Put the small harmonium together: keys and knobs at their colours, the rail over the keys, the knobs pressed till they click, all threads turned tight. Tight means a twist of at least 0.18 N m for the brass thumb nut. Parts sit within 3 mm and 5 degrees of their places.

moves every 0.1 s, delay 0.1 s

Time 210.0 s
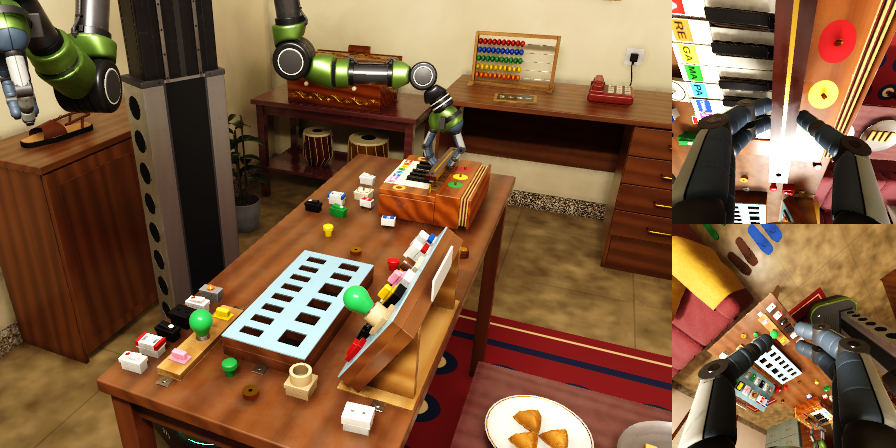C527 R386558465500600500447500585024t500479645i512520647m488520647e380566537 L573641629499600499591500459025t500522645i512480647m488480646e473576652

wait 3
L499500500
hold
hold
L499499501
hold
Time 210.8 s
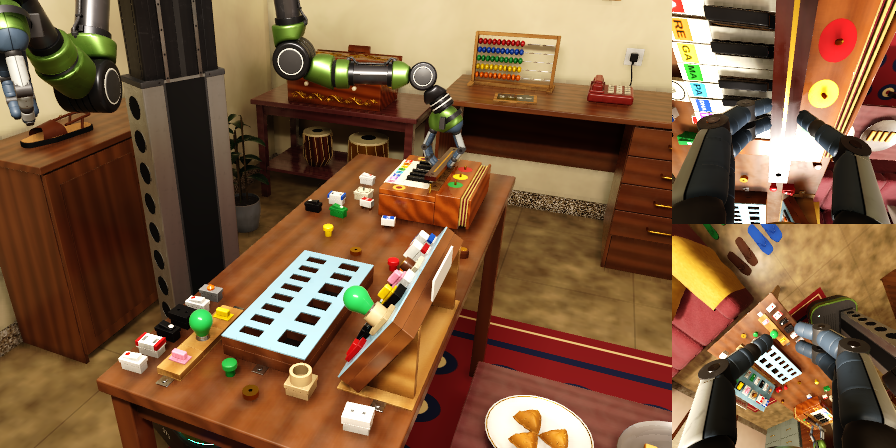C527 R386558465500600500447499585024t500479645i512520647m488520647e380566537 L573641629499600499591500459025t500522645i512480646m488480646e473576652

hold
L498501502
L496503503
L496505503
L497506502
L499506501
L499505501
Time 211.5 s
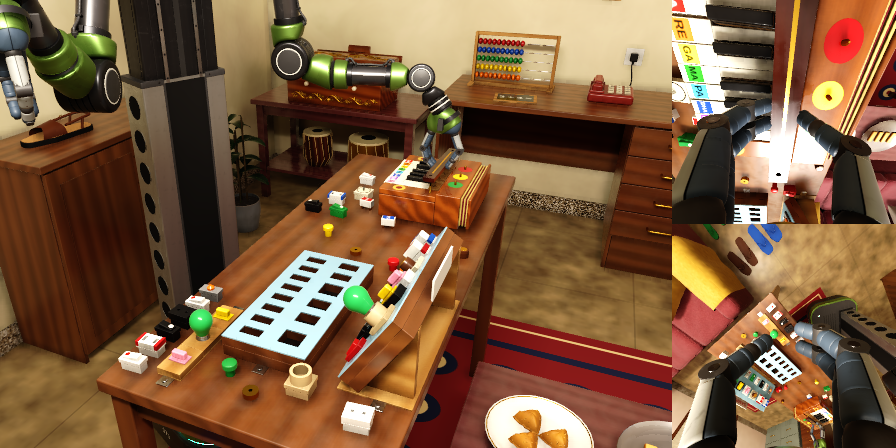C527 R386558465500600500447500585024t500479645i512520647m488520647e380566537 L572642630499600499591500459025t500522645i512480646m488480646e472576652

hold
L500501501
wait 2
L500504501
L500507501
L500509501
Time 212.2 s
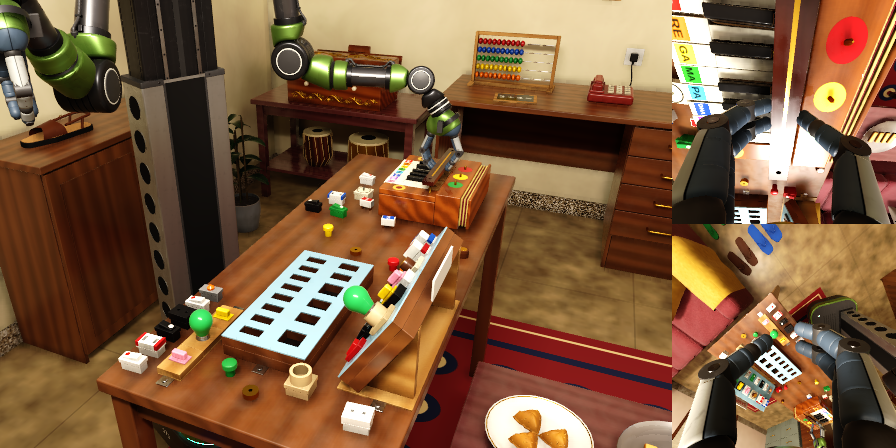C527 R385558465500600500447500585024t500479645i512520647m488520647e380566537 L572643629499600499591500459025t500522645i512480646m488480646e472576652

L499511501
L499510501
hold
hold
hold
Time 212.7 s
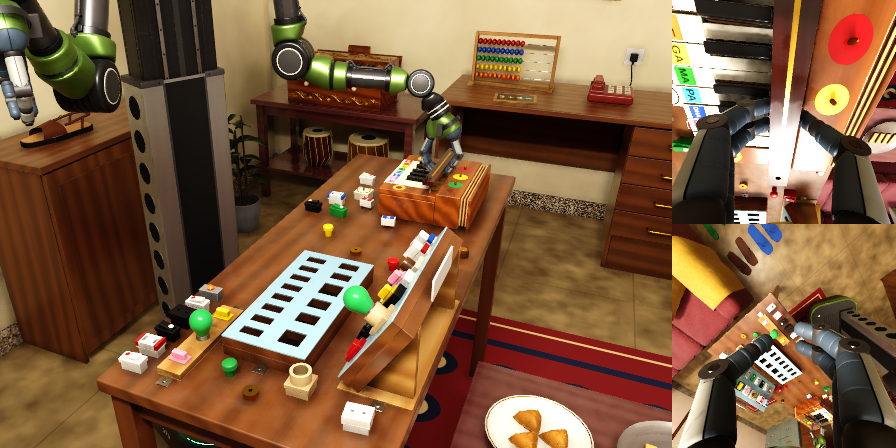C527 R385558465500600500447500585024t500479645i512520647m488520647e380566537 L572646629499600499591500459025t500522645i512480646m488480645e473576652

L499500501
L499497501
L500494499
L500493498
L500493498
hold
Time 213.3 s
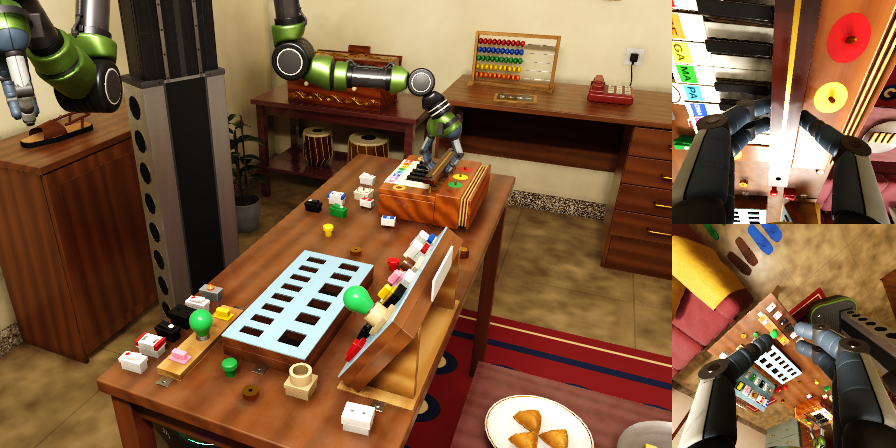C527 R386558465500600500447499585024t500479645i512520647m488520647e380566537 L572644629499600499591500459025t500522645i512480646m488480645e472576652

Lt500487496i500509498m500509498
L500499500
hold
hold
hold
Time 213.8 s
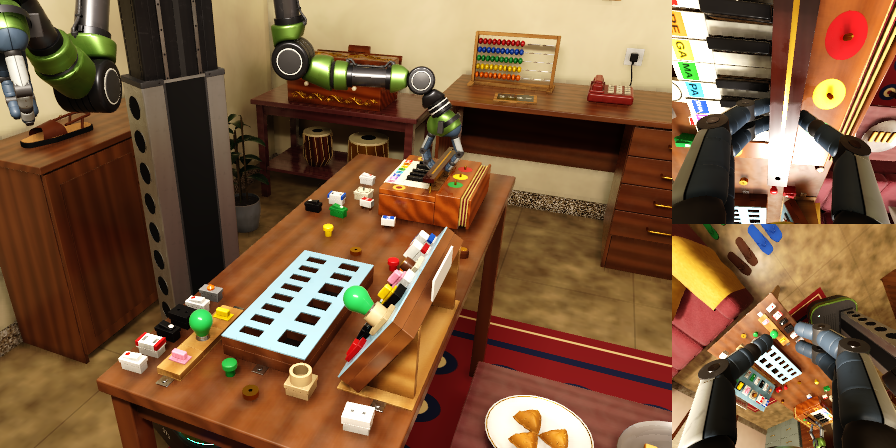C527 R385558465500600500447500585024t500479645i512520647m488520647e380566537 L572643628499600499591500459025t500522645i512479647m488479646e472576652

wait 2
L500501501500499500500
L500504500
L500505500
L500505501
L500505501
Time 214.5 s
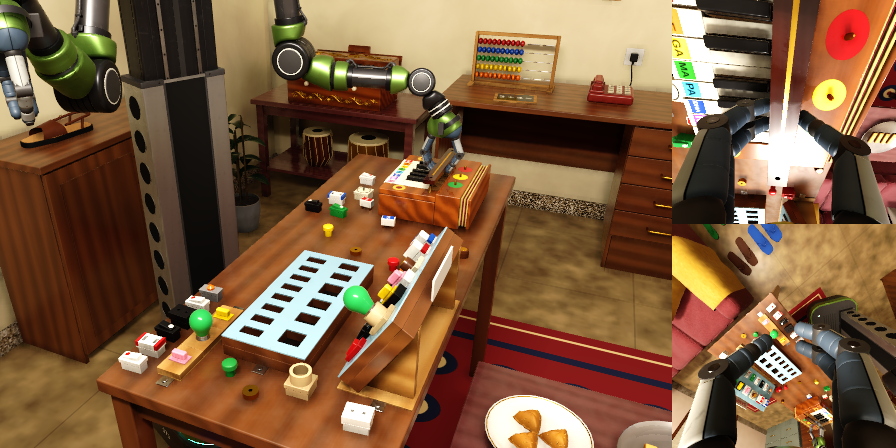C527 R385558465500600500447500585024t500479645i512520647m488520647e380566537 L572645628499600499591500459025t500522645i512479647m488479646e473576652

L500504501
L500503501
hold
hold
hold
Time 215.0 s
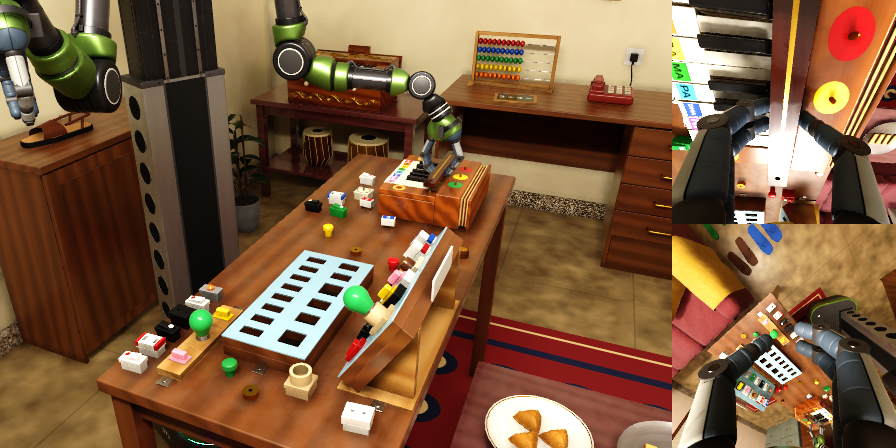C527 R386558465500600500447500585024t500479645i512520647m488520647e380566537 L572646628499600499591501459025t500522645i512479647m488479646e473576652

L499500501
L499501501
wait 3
Lt500491497i500508498m500508498
Lt500497499i500503499m500503499
Lt500501500i500499500m500499500
Lt500502500i500498500m500498500
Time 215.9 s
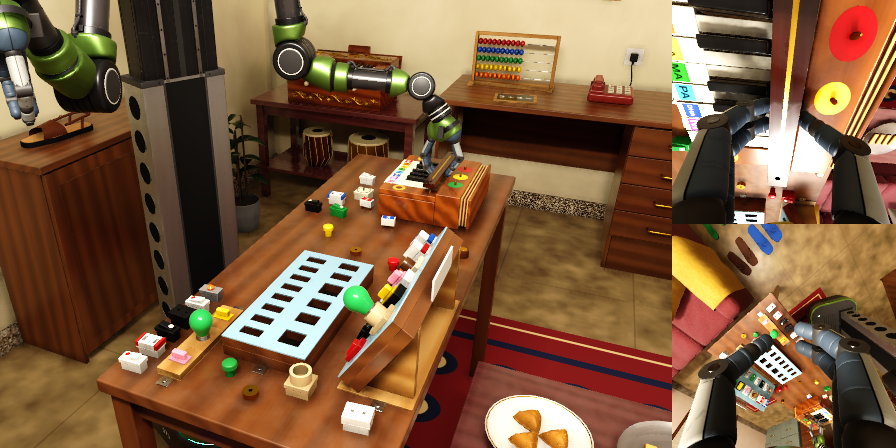C527 R386558465500600500447500585024t500479645i512520647m488520647e380566537 L572647628499600499591501459026t500522645i512479647m488479646e473576652

Lt500502500i500497500m500497500
hold
Lt500501500m500499500
Lt500501500
hold
Lm500499500
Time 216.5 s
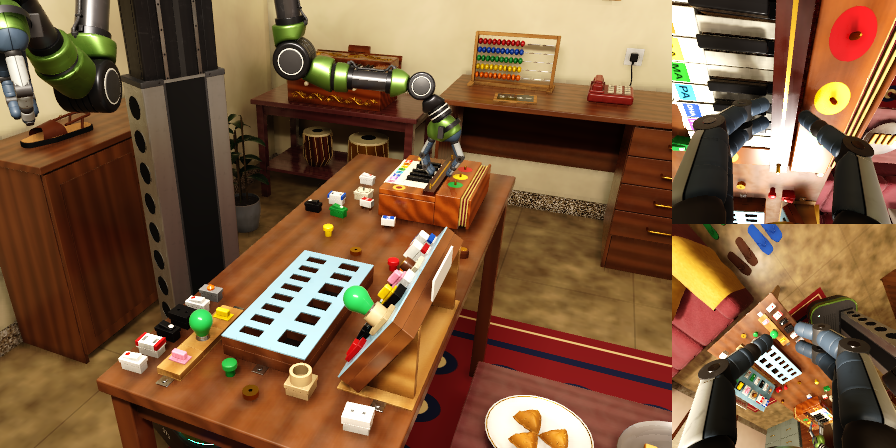C527 R386558465500600500447500585024t500479645i512520647m488520647e380566537 L572647628499600499591500459032t500525645i512476647m488476646e473576652

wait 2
L499490498500501500500m500500501
L496481493500502500500
L489480478500506500500m500501500
L481485462500510500500
L475493448500514500500
L473498442500516500500
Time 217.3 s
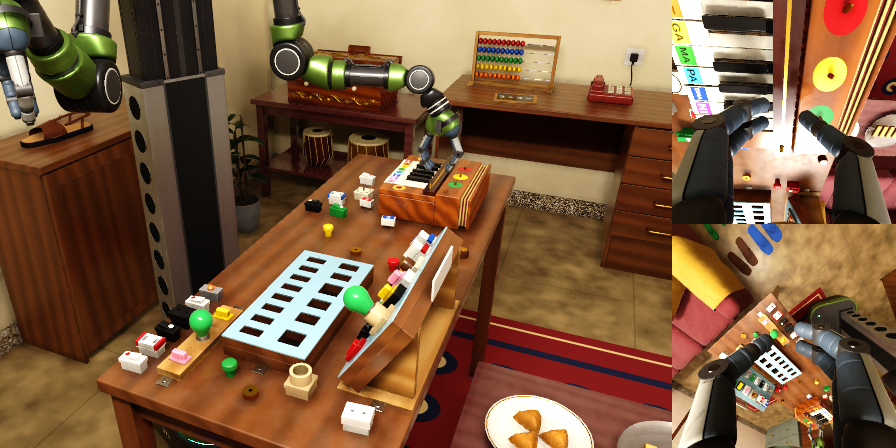C527 R386558465500600500447500585024t500479645i512520647m488520647e380566537 L569641622499600499589501454032t500525645i512476647m488476647e471576652

L472502439500516500500
L472503439499516500500
L472504439499516500500
L471504440499517500500
L471503440499517500500
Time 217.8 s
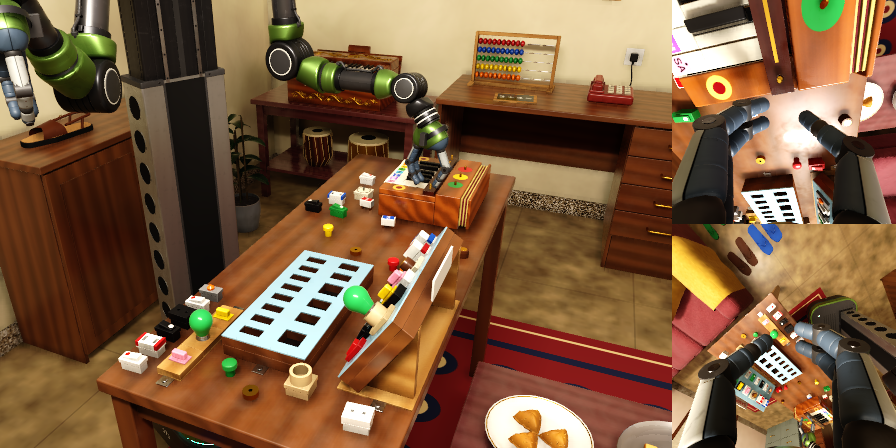C527 R385558465500600500447499585024t500479645i512520647m488520647e380566537 L557642595499600500575501434032t500525645i512476647m488477646e470576650

L471503439499517500500
L471503439499516500500
L472504439500516500500
L472506440500516500500
L472508441499516500500
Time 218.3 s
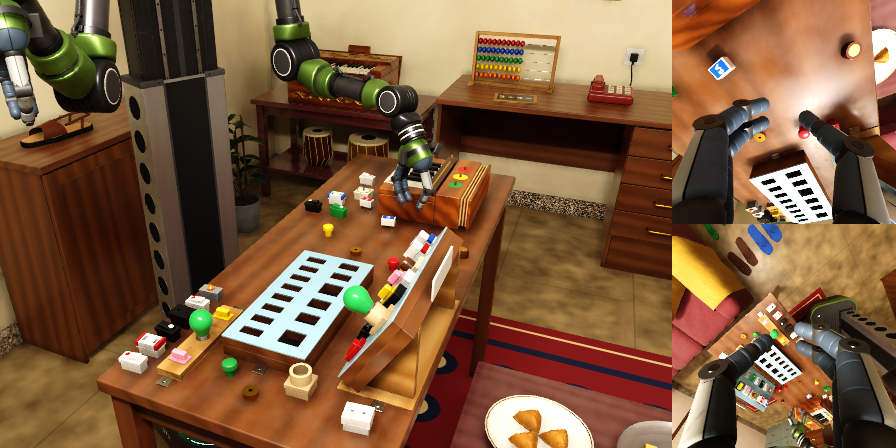C527 R385558465500600500447500585024t500479645i512520647m488520647e380566537 L545643568500600500556501417032t500525645i512476647m488477646e475575644

L474515446499515500500
L478523454499513500500
L485527469
L492525483499505500500
L496517494
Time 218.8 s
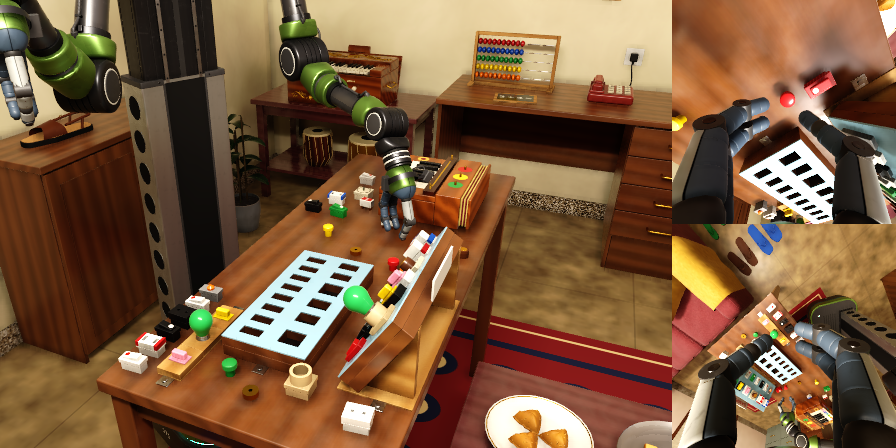C527 R385558465500600500447499585024t500479645i512520647m488520647e380566537 L534651546500600501538501408032t500525645i512476647m488477646e481572631

L498509499
hold
hold
L500500501
hold
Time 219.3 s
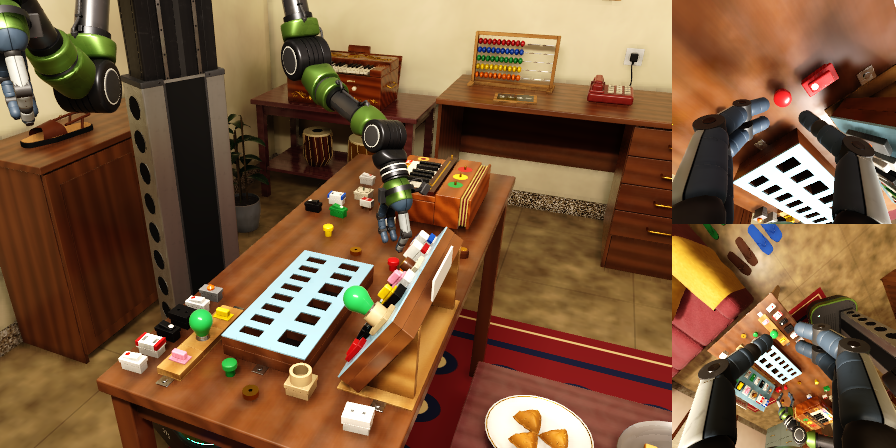C527 R385558465500600500447500585024t500479645i512520647m488520647e380566537 L533656544500600500536500407032t500525645i512476647m488477646e482571629

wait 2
L501508502
L501517502
L501524502
L501526502
L501523502500500500500
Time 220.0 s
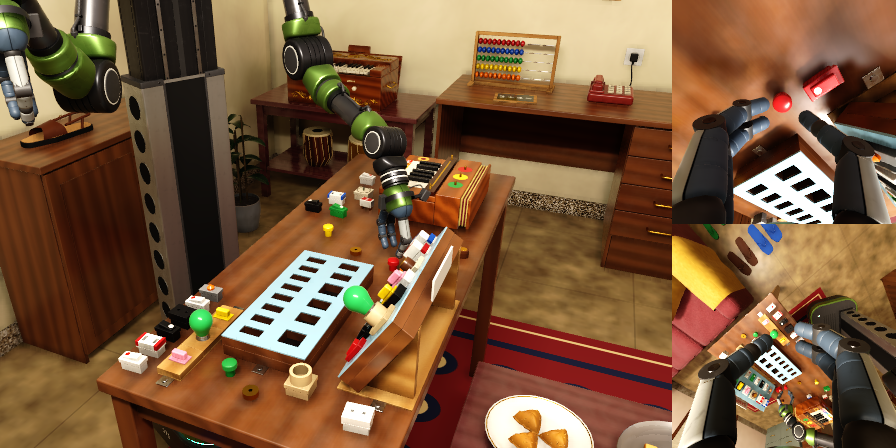C527 R385558465500600500447500585024t500479645i512520647m488520647e380566537 L533661544500600500536500407032t500525645i512476647m488477646e483571627

L500519502
L500511501
hold
hold
hold
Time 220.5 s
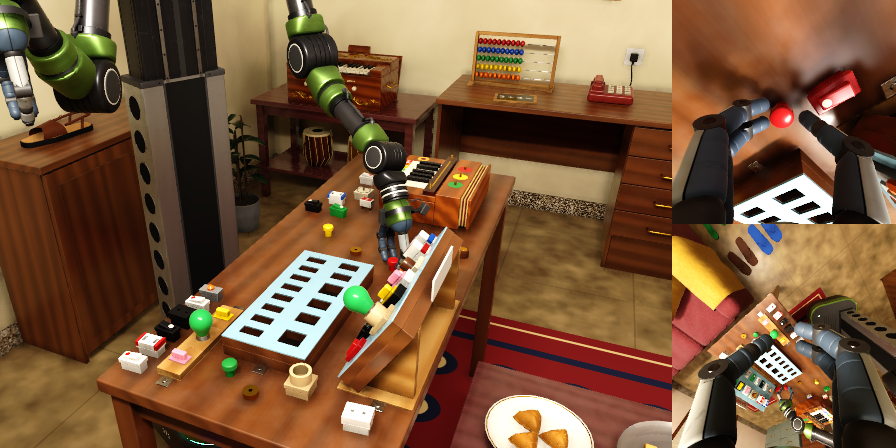C527 R385558465500600500447499585024t500479645i512520647m488520647e380566537 L534668544500600500536500407032t500525645i512476647m488477646e486569623

Lt500496500i500505500m500504500
Lt500495500m500505500
Li500505500
Lt500495500i500506500m500505500
Lt500495500i500506500m500505500
Lt500495500i500506500m500505500
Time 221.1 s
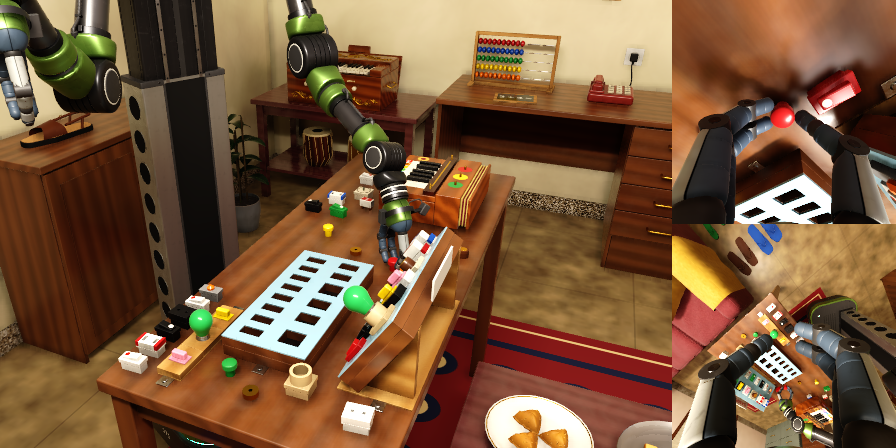C527 R385558465500600500447499585024t500479645i512520647m488520647e380566537 L534668544500600500536500407022t500520645i512481647m488481646e486569623

Lt500498499i500502499m500502499
Lt500492497i500506497m500505498
Lt500487494i500509495m500509496
Lt500486494i500511496m500510496
Lm500510496
Lm500511496
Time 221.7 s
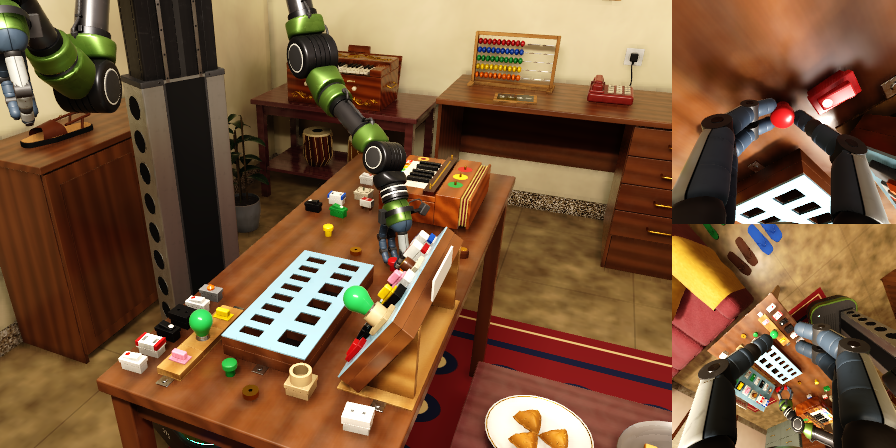C527 R385558465500600500447499585024t500479645i512520647m488520647e380566537 L534668544500600500536500407017t500517645i512484646m488483646e486569623

Li500511496
Lt500488496
hold
hold
L500489501
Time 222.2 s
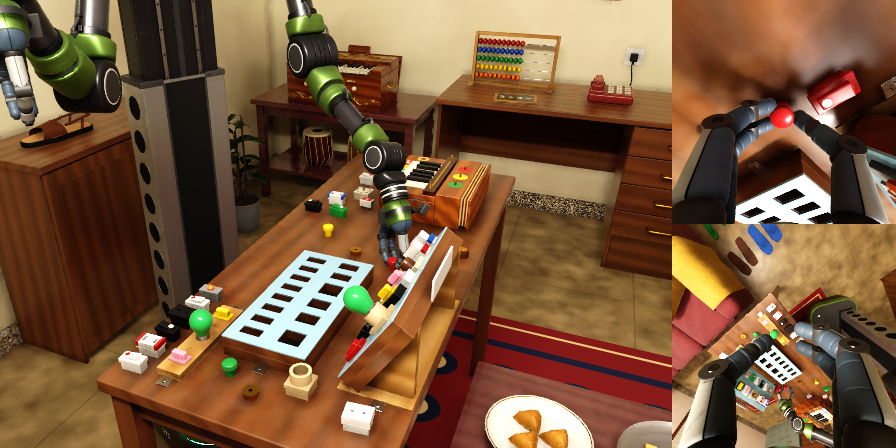C527 R385558465500600500447499585024t500479645i512520647m488520647e380566537 L534668544500600500536500407017t500517645i512484646m488483646e486569623

L500477502
L502462506
L505453512500501500500
L512449522500503500500
L519453533500505501500
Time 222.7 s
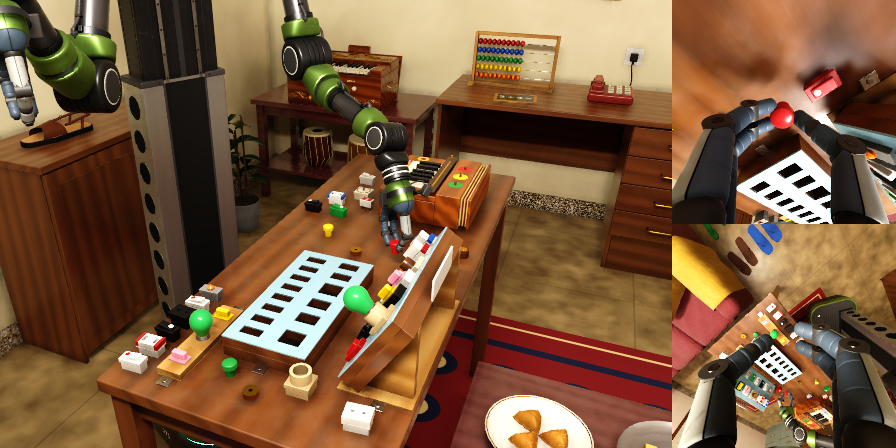C527 R385558465500600500447499585024t500479645i512520647m488520647e380566537 L535655546500600500536500407017t500517645i512484646m488483646e482571629

L526464544500507501500
L530475551500508500500
L533484555500509500500
L533489557500509500500
L534492557500509500500
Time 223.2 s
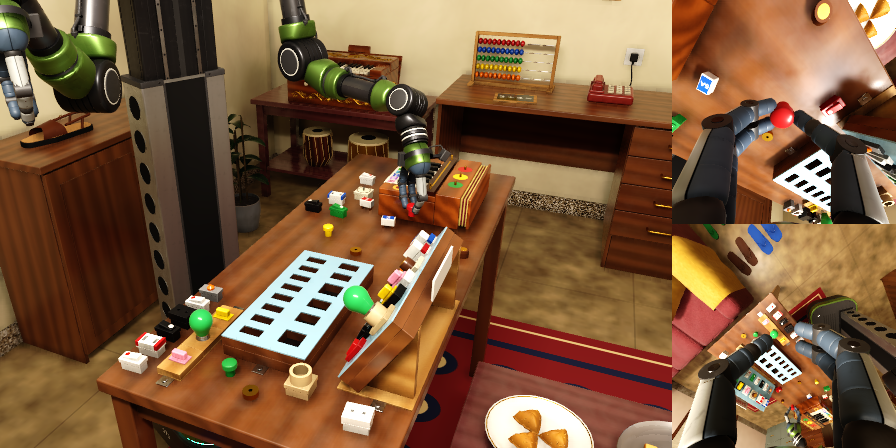C527 R385558465500600500447499585024t500479645i512520647m488520647e380566537 L547642566500600500525500403017t500517645i512484646m488483646e479574640

L533493557501509500500
L534493557501509500500
L534493557501508500500
L534493557500508500500
L534493557500509500500
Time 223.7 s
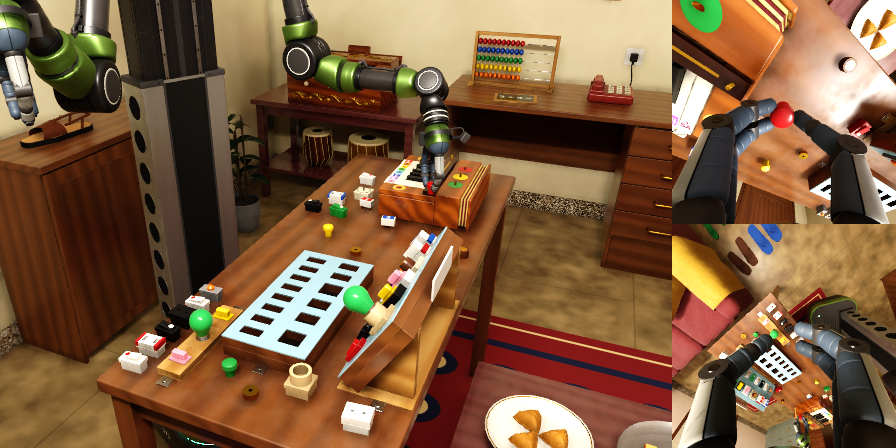C527 R385558465500600500447500585024t500479645i512520647m488520647e380566537 L562639590500600500512500401017t500517645i512484646m488483646e482574645

L533493557500509500500
L534492557501509500500
L533492557501509500500
L534492557501509500500
L533493557500508500500
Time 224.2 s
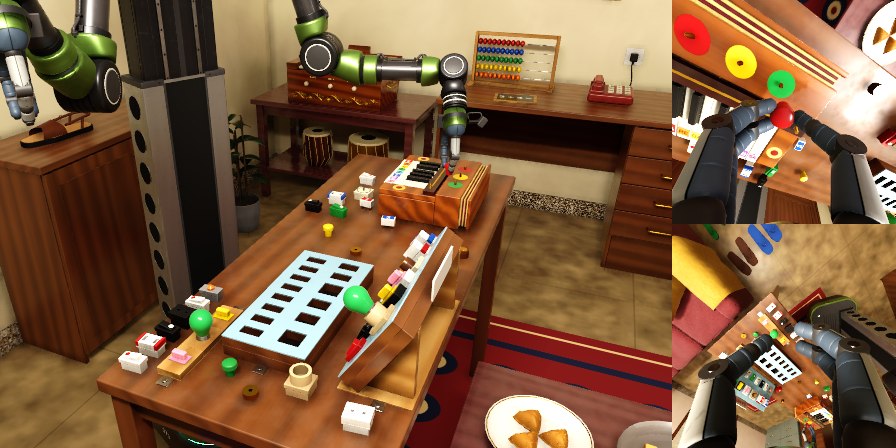C527 R386558465500600500447500585024t500479645i512520647m488520647e380566537 L577636615500600500499500400017t500517645i512484646m488483646e491572648

L533494557500508500500
L532496555500508500500
L529499550501508500500
L520507535
L510513519
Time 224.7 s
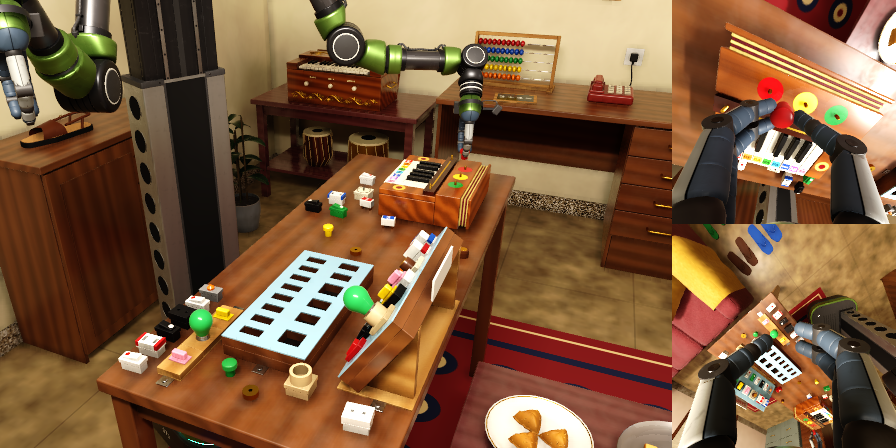C527 R386558465500600500447500585024t500479645i512520647m488520647e380566537 L591635638500600500487500401017t500517645i512484646m488483646e507567653

L503513507
L500507502
L499502501
hold
hold
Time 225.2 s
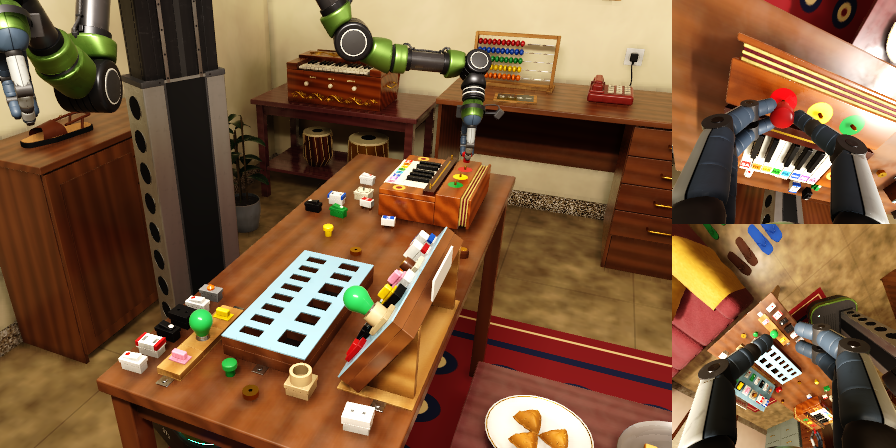C527 R386558465500600500447500585024t500479645i512520647m488520647e380566537 L593639641499600501486501401017t500517645i512484646m488483646e511564655

hold
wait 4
L499504500499501500500
L499508500
L499510501
L499509501500500499500
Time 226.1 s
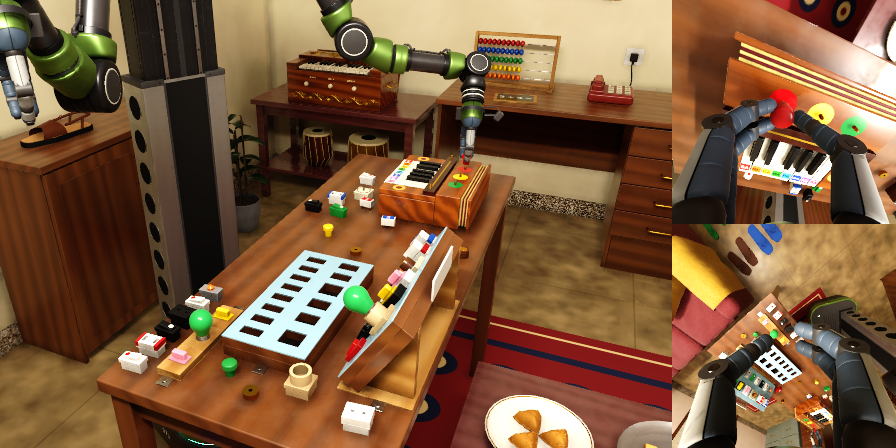C527 R386558465500600500447500585024t500479645i512520647m488520647e380566537 L593641641499600500485500401017t500517645i512484646m488483646e512564655

L499508501
L499508500
hold
hold
hold
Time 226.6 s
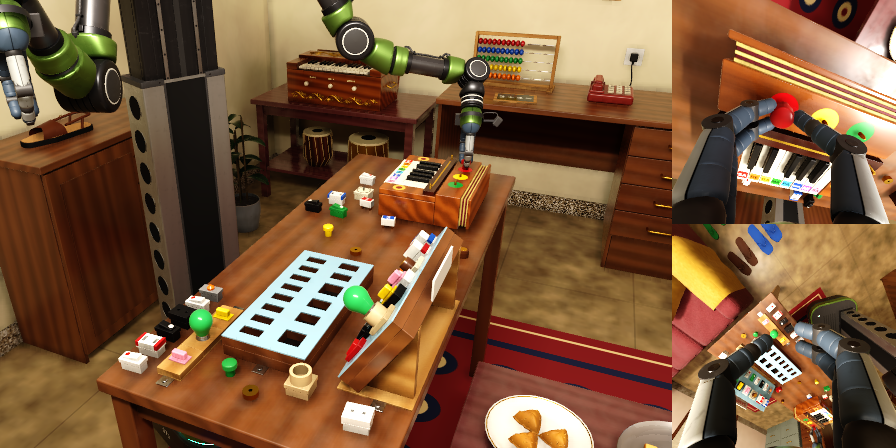C527 R386558465500600500447500585024t500479645i512520647m488520647e380566537 L593644641500600500485500401017t500517645i512484646m488483646e512564655

hold
Lt500478490i500519492m500519492
L500500501t500466480i500529485m500529485
L500503501t500463476i500532483m500532482
L500506501i500532483
L499509501m500532483
